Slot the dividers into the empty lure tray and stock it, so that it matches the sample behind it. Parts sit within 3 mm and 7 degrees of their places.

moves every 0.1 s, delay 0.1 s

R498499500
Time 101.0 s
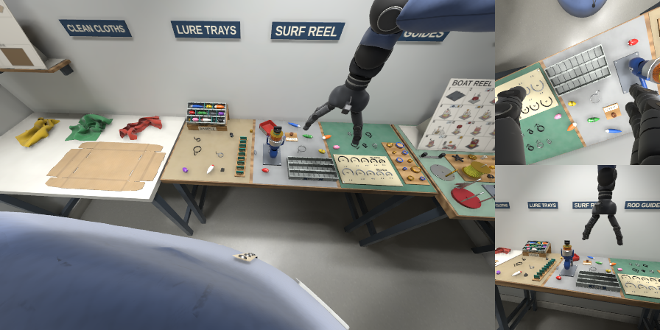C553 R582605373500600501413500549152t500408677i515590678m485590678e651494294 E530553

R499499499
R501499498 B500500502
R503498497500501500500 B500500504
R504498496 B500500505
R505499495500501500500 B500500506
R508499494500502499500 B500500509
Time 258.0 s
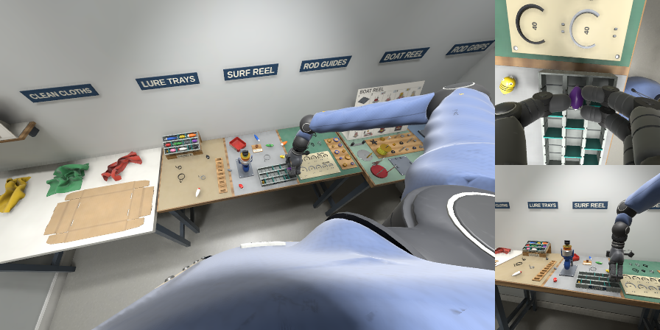C556 R569721393499600501522502402013t500479659i515515660m485515660e651574354 E485556

hold
hold
hold
R498498499
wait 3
R501502499499499499500
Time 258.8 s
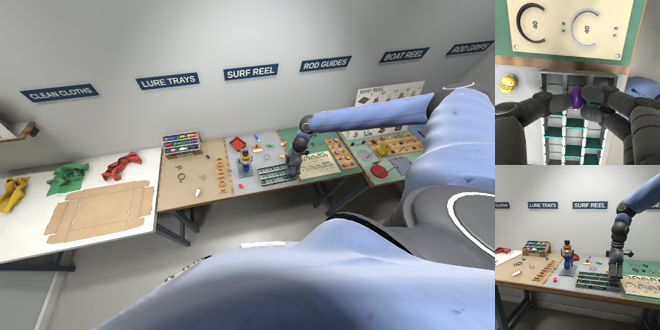C556 R569721393499600501522502402013t500479659i515515660m485515660e651574354 E485556

R502506499
R501507499499499499500
R500506499
R499503499
R499501499
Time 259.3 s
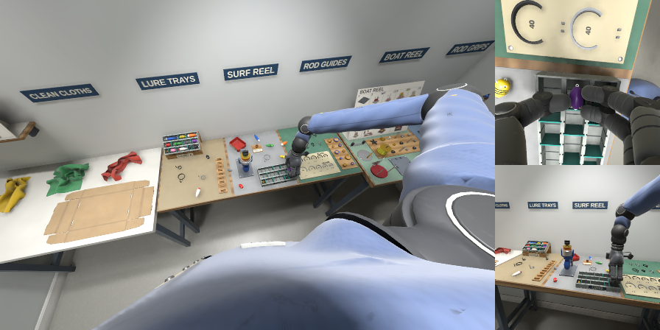C556 R570724393500600500523500403013t500479659i515515660m485515660e649576355 E485556

hold
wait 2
Rt500505498i500496498m500498500
R499499498t500501500i500499500m500499500
Rt500498500i500502500m500502500
R500499499t500497500i500503500m500503500
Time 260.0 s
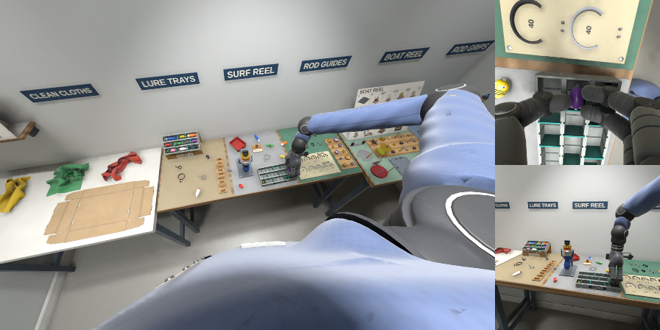C556 R570725393500600500524500403013t500479659i515515661m485515661e649576355 E485556

Rt500495500i500505500m500505500
R499497499t500492500i500510500m500510500
R497486501t500492500i500512500m500515500
R493475506500502500500m500511500e500489503
R481475519500506500500m500506500e488491513
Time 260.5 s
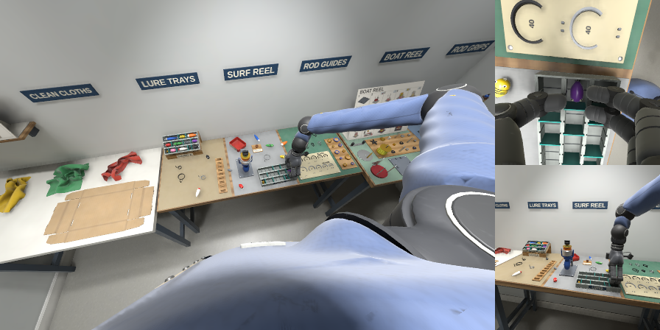C556 R569721394500600500523500403033t500471659i515525661m485527660e649574355 E485556

R468481533500509500500m500501500e474498523
R460489543500512499500m500499500e462504530
R456494547500514499500t500501500e455508532
R454497548500514500500e451510531
R455498547500513500500e450511528
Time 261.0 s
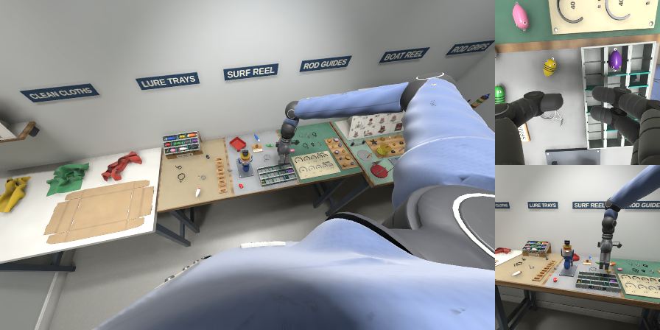C556 R551714415500600499503499400037t500469659i515529661m485529660e629575370 E485556

R456498547501513500500e449509526
R456499546501514499500
R454498547501514499500
R452498544501513500500
R448498536501513500500
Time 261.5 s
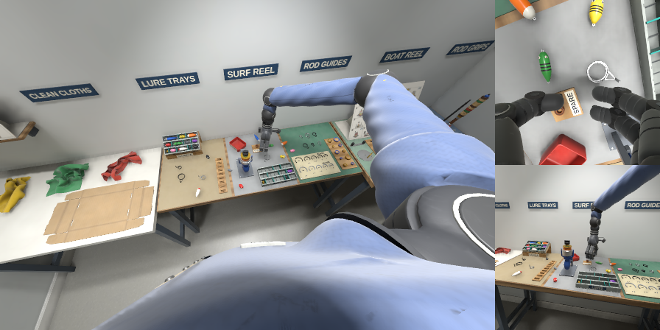C556 R526714441500600499477499403036t500470659i515529661m485529660e598580383 E485556

R443498526502514499500
R438498511502514499500
R436498497501513500500
R436499484501513500500e453510503
R439499477501513499500
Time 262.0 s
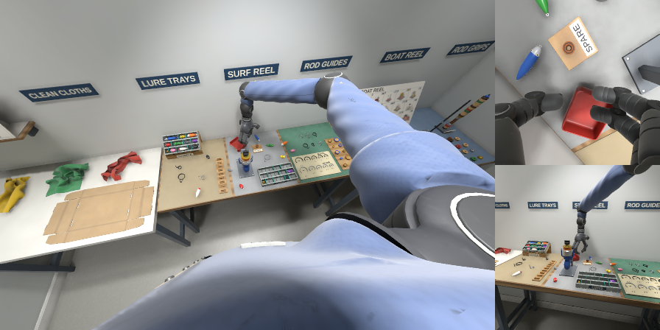C556 R494714449499600499453499412036t500470659i515529661m485529660e570586387 E485556

R439498474501513499500
R439499473501513500500
R439499473500514500500
R440498474500514500500
R440499474500513500500
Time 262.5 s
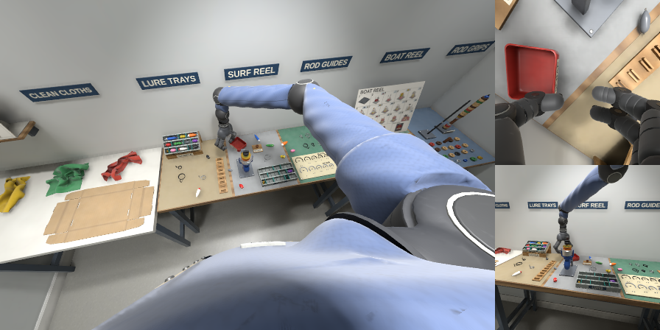C556 R461714436500600500432500427036t500470659i515529661m485529660e546592386 E485556

R446501476500511500500
R453502479500510500500e458508490
R462504483501509500500e464506491
R475508488501506500500
R486511492500503500500
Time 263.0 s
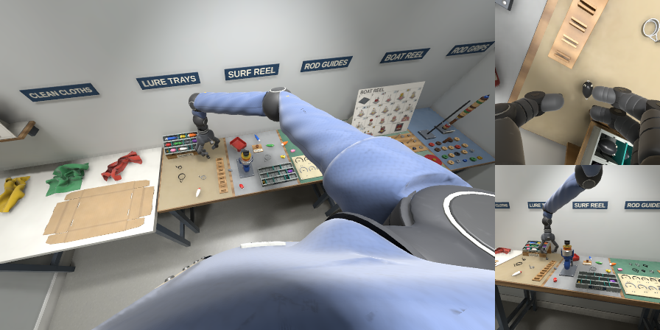C556 R436716425500600500419500442036t500470659i515529661m485529660e527596381 E485556

R493508496
R496504497
hold
hold
hold
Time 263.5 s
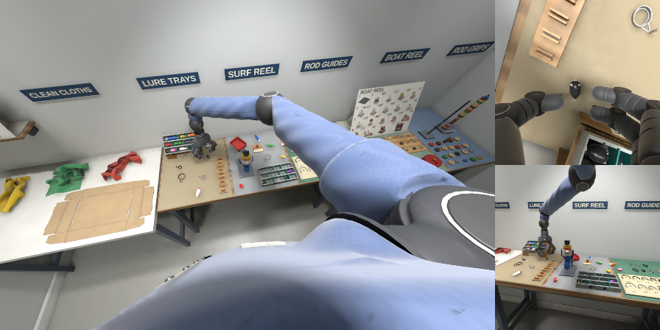C556 R434720424500600500418500443036t500470659i515529661m485529660e525598380 E485556

R501508499500499500500t500505500i500494500m500495500
R502517499500498500500
R502519498501498500500m500495500
R501514499501498500500t500503500i500494500m500495500
R500509498i500494500m500495500
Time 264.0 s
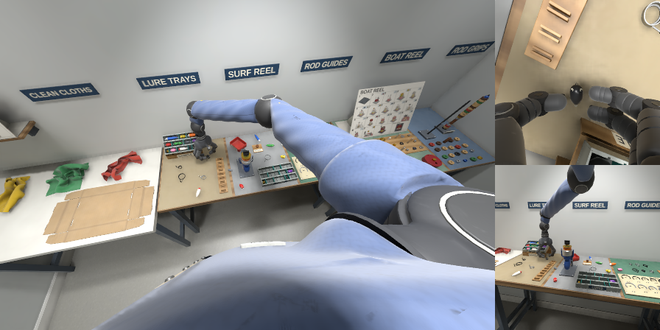C556 R434727424500600500419500441027t500474659i515523661m485524660e523601378 E485556

R500503498t500503500i500494500m500495500
R500500498t500503500i500494500m500495500
Rt500504500i500494500m500495500
R499499499t500504500i500494500m500495500
Rt500504500i500494500m500495500
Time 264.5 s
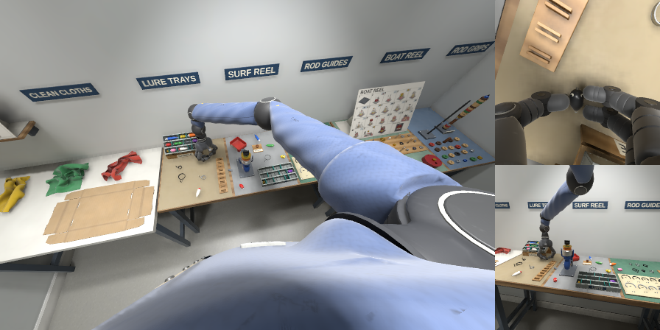C556 R435729424500600500420500441014t500479659i515515661m485517660e523602378 E485556

Rt500500499i500499499m500495500
Rt500502499i500497498m500499499
Rt500505496i500495496m500497497
R500499499t500508496i500494496m500495496
R500497499i500493496
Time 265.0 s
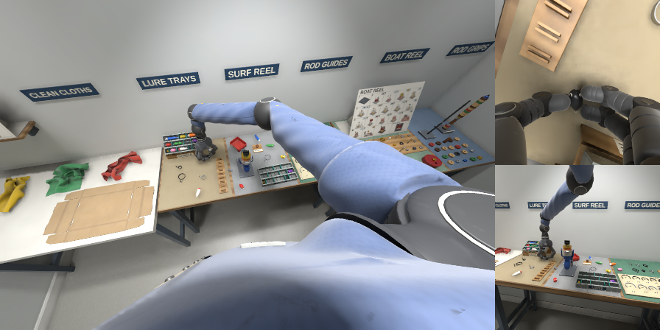C556 R434729424500600500420500441013t500479659i515514661m485515660e523602378 E485556

R500495499t500508496i500492496m500494497
R499494499
R500491498
R500484498
R503478499500501500500
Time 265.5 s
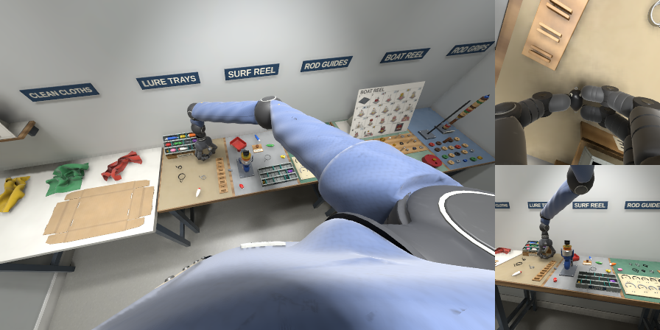C556 R435726424500600500420500441013t500479659i515514661m485515660e525600379 E485556

R514475502500506500500
R527475505500512500500
R544481509500517500500e543490511
R557488511500521500500e551486512
R563494512499523500500e554492507
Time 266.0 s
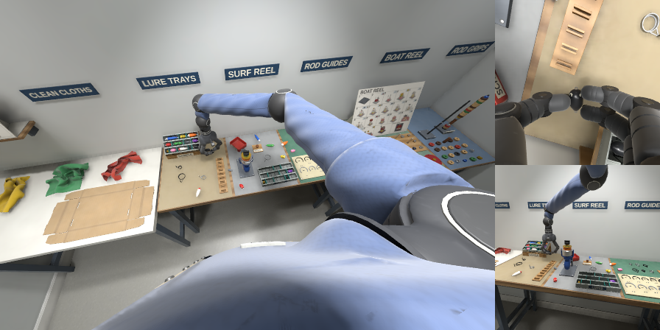C556 R450715427500600501409500458013t500479659i515514661m485515660e546594385 E485556

R563498512499523500500e553501501
R562499511500523500500e552504498
R563499511500523499500
R564499511500523500500
R563499510500523500500
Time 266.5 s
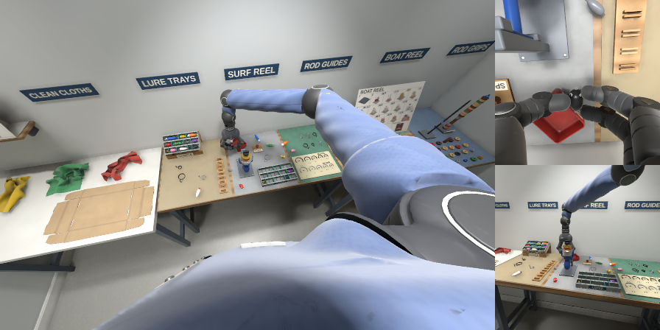C556 R484714434500600501400500501013t500479659i515514661m485515660e577595384 E485556

R563499504500523500500
R563499496500523500500e553501486
R561499485500523500500e555500483
R559498475500523500500
R554499465500523500500
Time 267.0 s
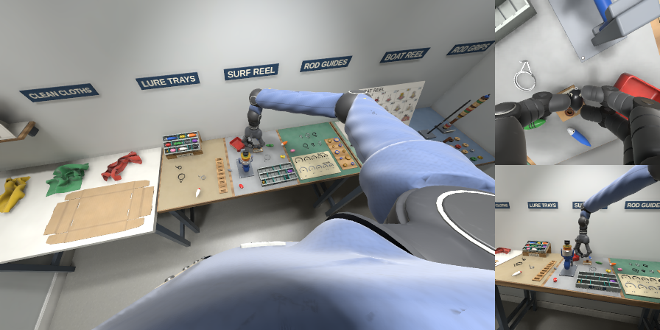C556 R518714432500600502410499544013t500479659i515514661m485515660e608595374 E485556

R549498460500523500500
R546499456499522500500
R547499455499523500500e551496469
R546499455500523500500e549493468
R546499455500522500500e547493466
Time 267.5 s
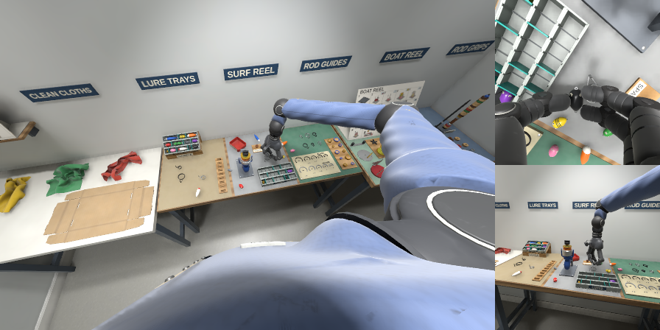C556 R545714410500600503438498578013t500479659i515514661m485515660e638594358 E485556

R545500456499522500500e545493464
R541501460499521500500e540491466
R535504465499517500500
R527506472500513500500
R517509482500510500500
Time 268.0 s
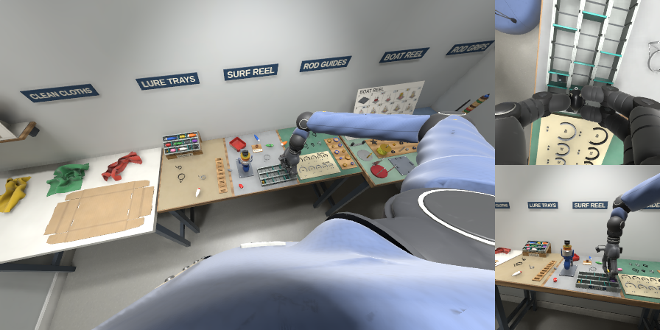C556 R567716389500600503471497596013t500479659i515514661m485515660e657590341 E485556

R510512489499506500500
R505510495499503500500
R502504497
R500500498
hold
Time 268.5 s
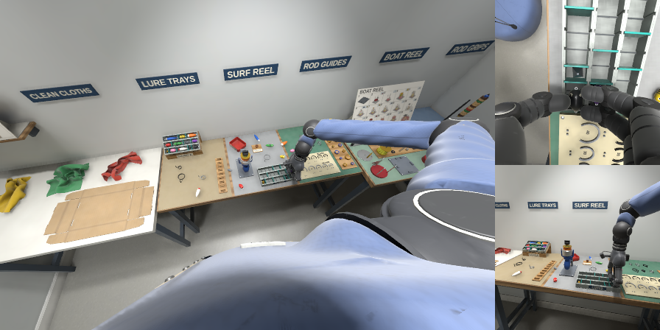C556 R572721385500600502479498598013t500479659i515514661m485515660e659591339 E485556

hold
hold
R499501499499502500500
R499503498498504500500
R499505498
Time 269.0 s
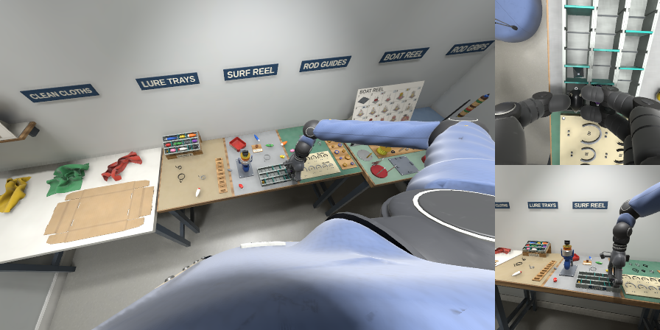C556 R572722385500600501481500598013t500479659i515514661m485515660e658592339 E485556

R499505499
R499504499
hold
hold
R500499498
hold
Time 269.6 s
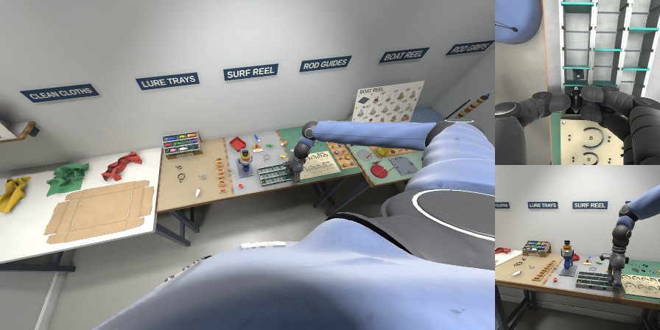C556 R572724385500600500482500598013t500479659i515514661m485515660e658593339 E485556

hold
R499499499t500507497i500494498m500495498
Rt500502499i500498499m500498499
R499499499t500499500i500501500m500501500
Rt500497500i500502500m500502500
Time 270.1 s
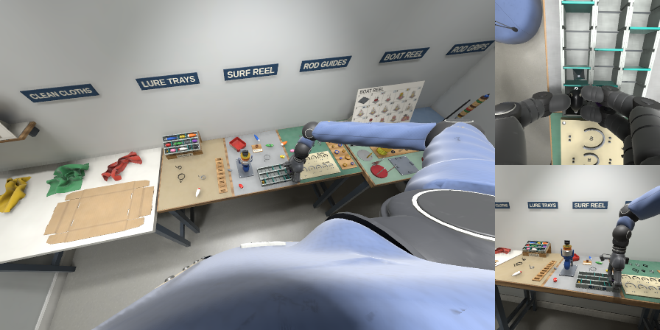C556 R572724384500600500482500598013t500479659i515514661m485515660e658593339 E485556

Rt500496500i500504500m500504500
R499496499t500492500i500511500m500509500
R497487498t500491500i500514500m500512500
R493477495500498500500t500494500i500511499
R481477486500488500500
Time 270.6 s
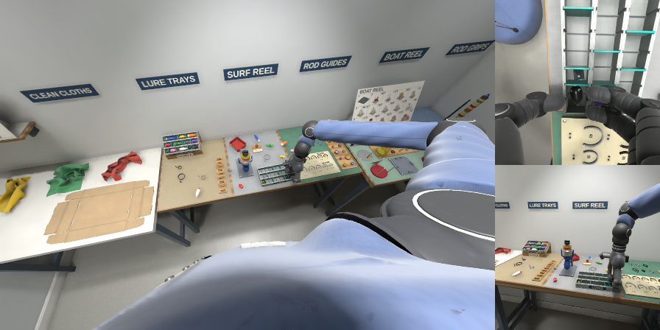C556 R570719384500600500481500598034t500469659i515527661m485526660e658591339 E485556

R467481477500477500500e489499513
R456488471500469500500
R449494468499465500500t500501500
R446498469499465499500
R444498474500465500500
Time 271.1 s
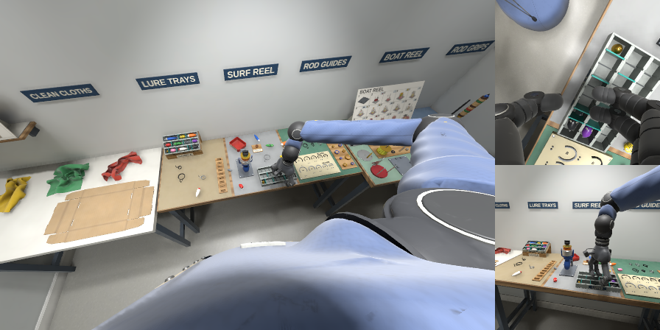C556 R547714369500600500431500572036t500469659i515529660m485529660e646597349 E485556

R442499482500465500500e456517529
R440499488500464500500e450515532
R439498497500464500500e446513531
R439498503500465500500e445509530
R443499508500467500500e443491535
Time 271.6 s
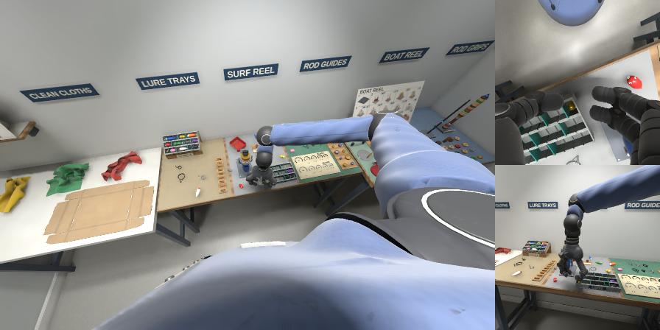C556 R515714365500600500401500513036t500470659i515529660m485529660e618605366 E485556

R448501509500469500500e443474538
R455502509500473500500e448469534
R466505507500479500500e461480522
R478508504500486501500e477495509
R487510501500491501500
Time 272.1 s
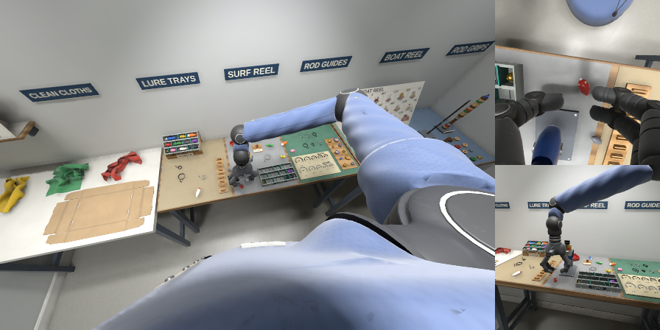C556 R494717369501600500405501468036t500470659i515529660m485529660e593594381 E485556

R494508500
R497504500
hold
hold
hold
R499499498
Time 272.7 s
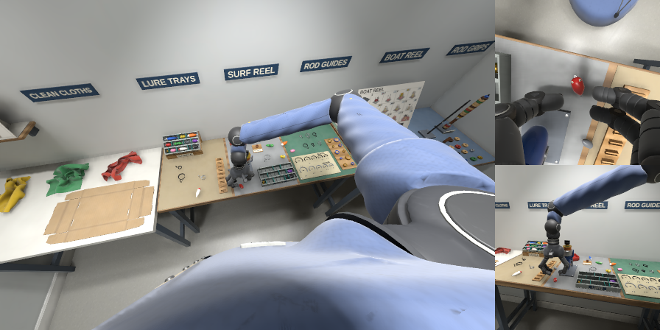C556 R492720370500600500406500465036t500470659i515529660m485529660e591596381 E485556

hold
hold
R501508496500493500500t500505500i500495500m500495500
R503517493500486500500
R502518493500488500500i500495500m500495500
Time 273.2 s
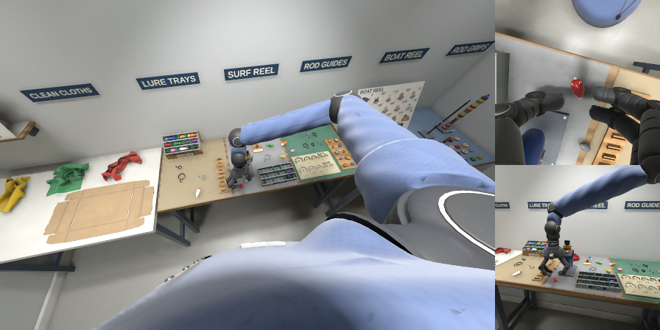C556 R493724368500600500410500455030t500473659i515526660m485526660e591598380 E485556

R501514495500493500500t500503500i500495500m500495500
R500509497i500495500m500495500
R500504499t500503500i500495500m500495500
R500501499t500503500i500495500m500495500
Rt500504500i500495500m500495500
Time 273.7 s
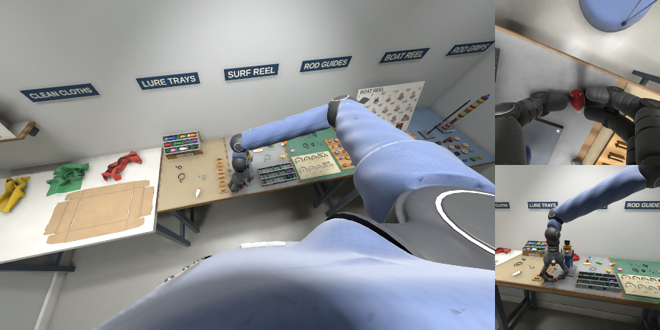C556 R493729367500600500413500450019t500477659i515519660m485519660e591601379 E485556

Rt500504499i500495500m500495500
Rt500504499i500495500m500495500
Rt500499499i500495500m500499499
Rt500501499i500499499m500498499
Rt500504498i500497498m500496498
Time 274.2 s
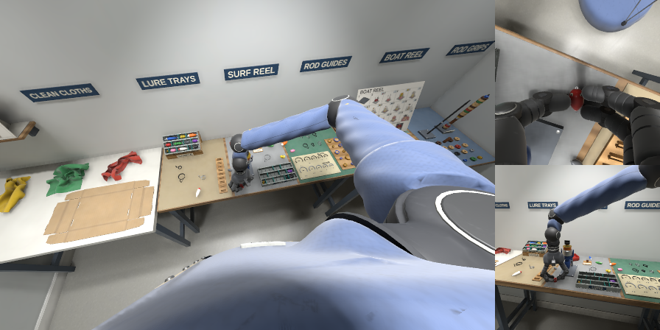C556 R493729367500600500413500450013t500478659i515514661m485515660e591601379 E485556

Rt500508497i500496497m500495498
R499497499t500508496m500494497
R499496499t500509496i500494497m500493497
R499494499
R500491499m500492496
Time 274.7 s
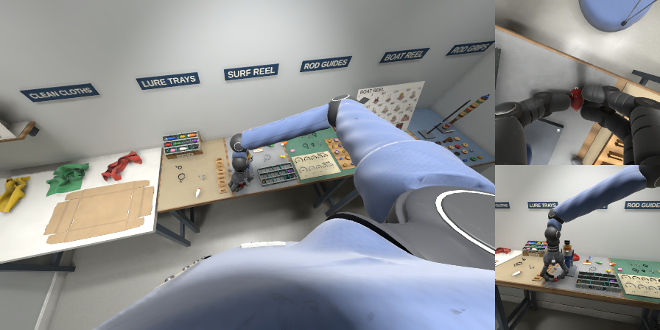C556 R493728367500600500413500450013t500480659i515515660m485515661e591600379 E485556

R499485499t500508496
R496480499500502500500e499488505
R486479497500513500500
R476481495500524499500
R469487494500532499500e469495509
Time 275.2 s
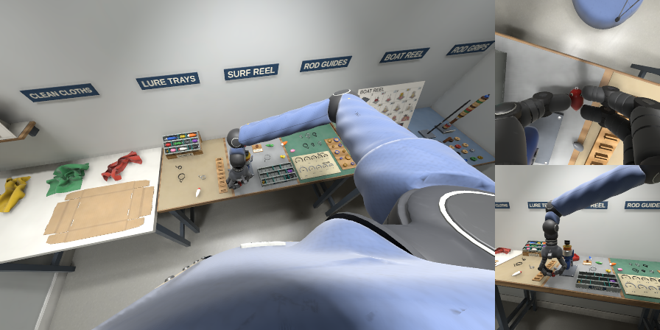C556 R488719367500600500406500467013t500479659i515515660m485515661e587597381 E485556

R465492494500536499500e464492510
R464495495500536499500e461489510
R465497493500536500500e464494507
R464498494501538500500e465497505
R466499494500538500500e464496504
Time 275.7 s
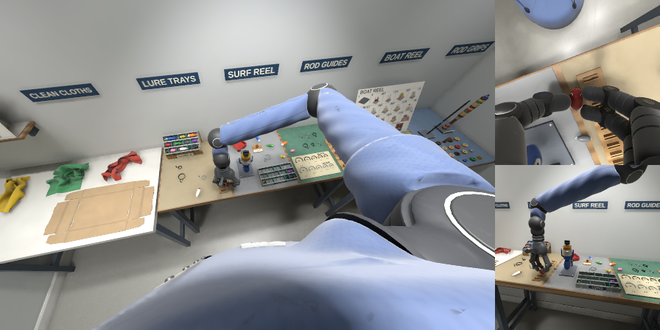C556 R469717364500600500406500535013t500479659i515515660m485515661e566593386 E485556

R465500494500537500500e466503500
R465503494500537500500e471514495
R467507494500536500500e474521492
R470511494501535500500e476522491
R479516495501527500500
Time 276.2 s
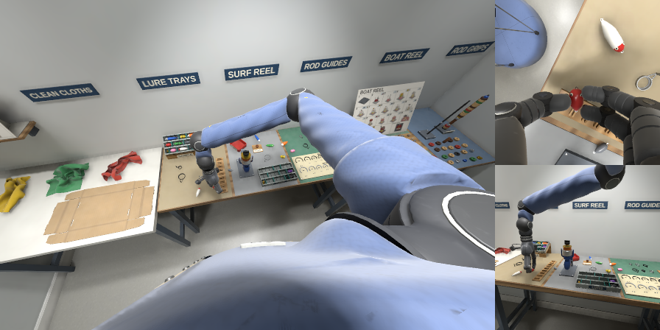C556 R451720361500600500450501587013t500479659i515515660m485515661e549600384 E485556

R489518497501517500500
R496516498
R499510499500502501500
R500506498
R499503499
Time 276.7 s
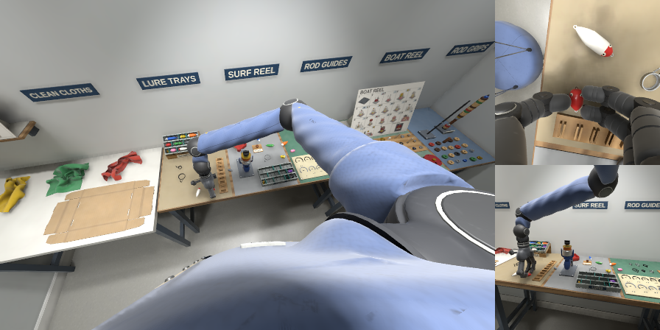C556 R449728361500600499465501594013t500479659i515515660m485515661e547606381 E485556

R499501499
hold
hold
hold
Rt500504498i500497498m500496498
Rt500499500i500499500m500499500
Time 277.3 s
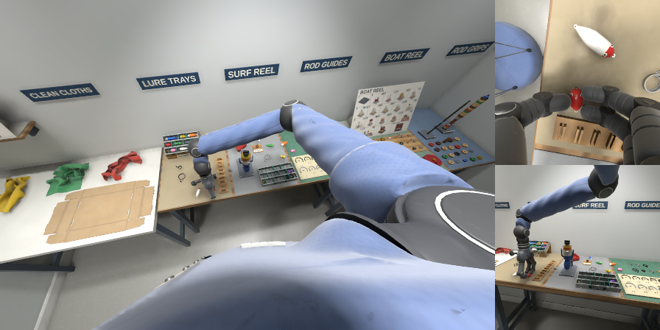C556 R449729361500600500465500594013t500479659i515515660m485515661e547607381 E485556

Rt500498500i500502500m500502500
Rt500497500i500503500m500503500
Rt500495500i500507500m500507500
Rt500490500i500513500m500513500
Rt500492500i500512500
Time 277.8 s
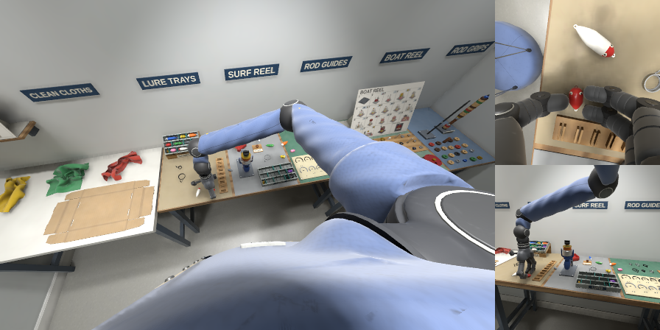C556 R449729361500600500465500594024t500474659i515521660m485521661e547607381 E485556

Rt500495500
hold
hold
Rm500500499
hold
R499492499
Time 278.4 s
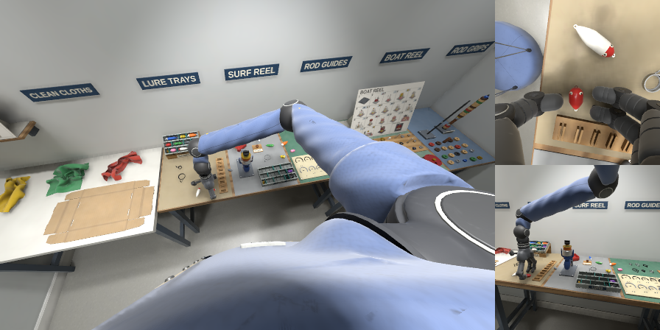C556 R449729361500600500465500594037t500469659i515529660m485529660e547607381 E485556

R500481499
R500478499501492500500t500501499
R500486499500477499500e495483507
R499493499500467499500e492482507
R498494499500464500500e494484506
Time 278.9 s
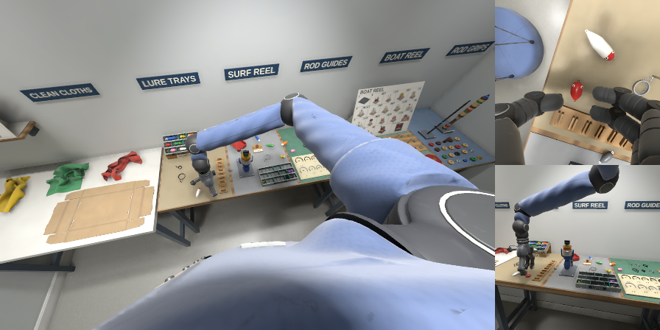C556 R448721361500600500439500579037t500470658i515529660m485529660e546599384 E485556

R499494499500464500500e496485505
R500494499500464500500e496484505
R500494499500464500500e495484505
R499494498500465500500e495484505
R499494498500464500500e494485504
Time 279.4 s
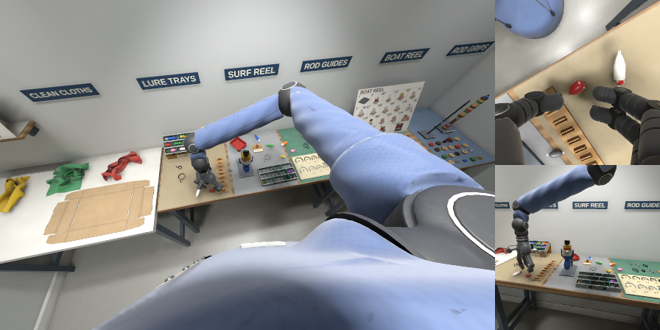C556 R449719361500600501403500523037t500470658i515529660m485529660e543590386 E485556

R499494499500464500500e494484504
R499494499499464500500e494483504
R500494499500464500500e494483504
R499494499500464500500e494485503
R499494498500465500500e493484503
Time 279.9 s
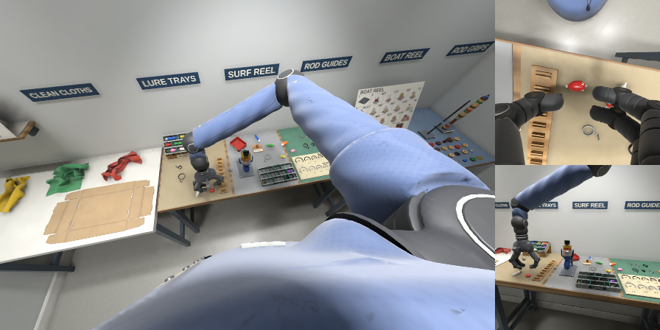C556 R449716361500600500410500456037t500470658i515529660m485529660e539581388 E485556

R498494498500464500500e492482503
R498495497500464500500e491484502
R497497497499464500500e489485501
R498500497500464500500
R498502497500464500500
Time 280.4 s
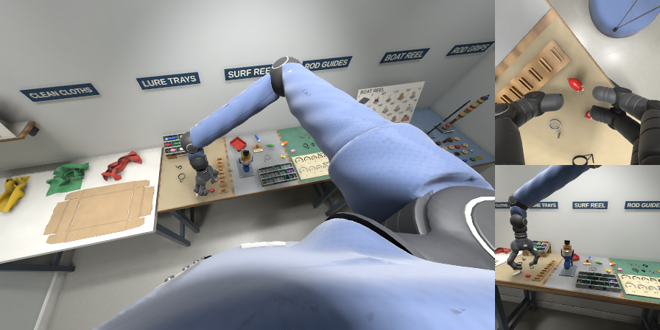C556 R448715360500600500459500409037t500470658i515529660m485529660e533572389 E485556

R498502498500464500500
R499503498500465500500e489487500
R499504498500464500500
R499505499500469500500
R499508499500476500500e502510499
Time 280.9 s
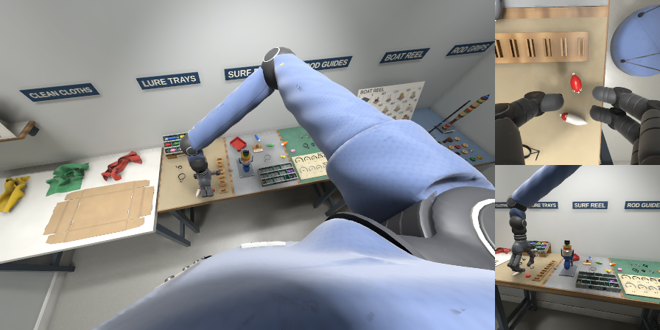C556 R447717359500600500523500403036t500470658i515529660m485529660e527566389 E485556

R499507498500486500500e508518499
R500505498500494500500
hold
hold
hold
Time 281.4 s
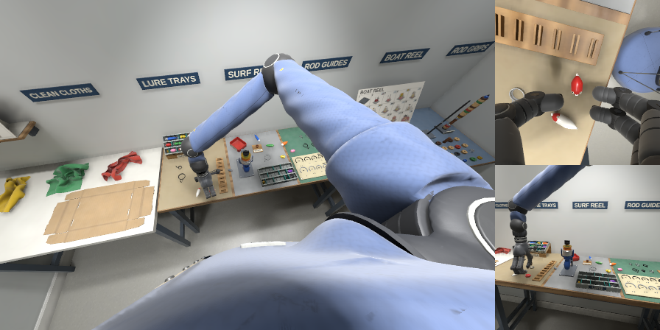C556 R447720359500600500536500407036t500470658i515529660m485529660e528571388 E485556

R502509500500499500500t500505500i500495499m500495500
R503519501500497500500
R503520501500497500500i500495500
R501514500t500503500i500495500m500495500
R500508499i500495500m500495500
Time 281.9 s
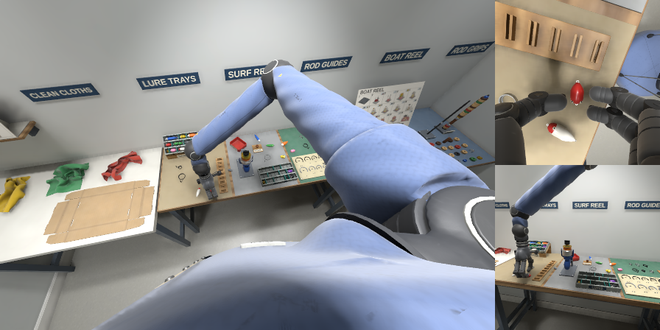C556 R448728360500600500539500408026t500475658i515524660m485524660e528576387 E485556

R499504499t500502500i500495500m500495500
R499501499t500503500i500495500m500495500
Rt500504500i500495500m500495500
Rt500504500i500495500m500495500
Rt500504500i500495500m500495500
